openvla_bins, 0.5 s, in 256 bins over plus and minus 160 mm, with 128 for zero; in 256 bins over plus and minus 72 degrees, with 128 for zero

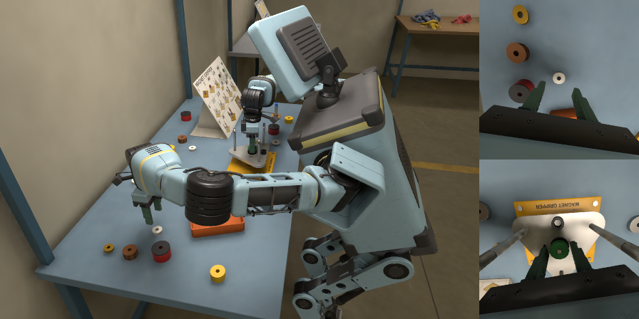R 51 -52 1307, 1 83 55, -5 55 -83, 42. L -265 167 1003, 1 83 55, 21 -54 81, 52. Base. Camera 774, -1 -83 -56

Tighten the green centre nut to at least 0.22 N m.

128 128 128 127 82 97 50 128 128 128 128 128 128 121 128 128 128
